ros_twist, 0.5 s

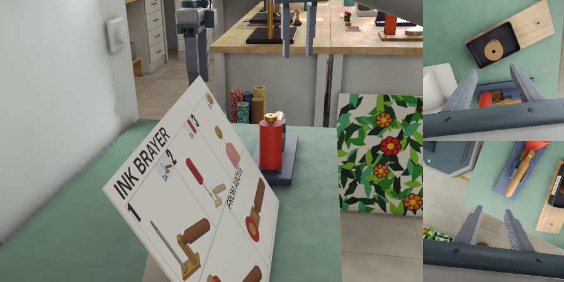R 511 -149 237, -1 0 -100, 97 25 0, 46. L 732 -8 202, 0 0 -100, -7 -100 0, 67. Base. Camera 524 951 481, 17 -90 -40, -98 -17 -4

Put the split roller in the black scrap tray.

finished: true
